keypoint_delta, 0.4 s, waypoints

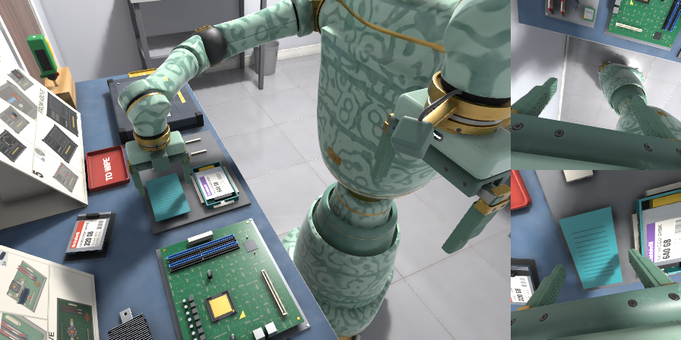R -197 528 520, 0 100 0, 92 0 40, 93. L 193 285 255, 0 100 0, -40 0 92, 110. Base. Camera 588, 1 68 73, 100 -2 0

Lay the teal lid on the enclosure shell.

R499530498499500501499500501 L500500500 B500500500
